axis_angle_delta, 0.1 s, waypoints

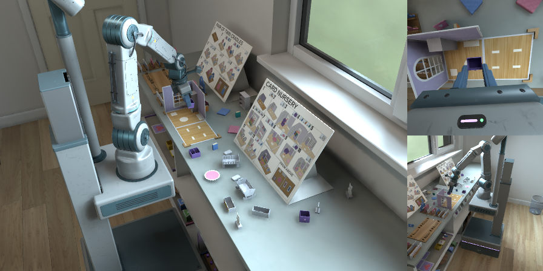R 365 227 834, 22 12 -97, -1 -99 -13, 31. Base. Camera -110 -1229 1710, 29 77 -57, 92 -38 -5

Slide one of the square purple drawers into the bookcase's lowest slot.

position: 0.7 5.2 -5.6; rotation: 0.08 0.04 1.00 23.2; gripper: 2.7
base: 0.0 0.0 0.0
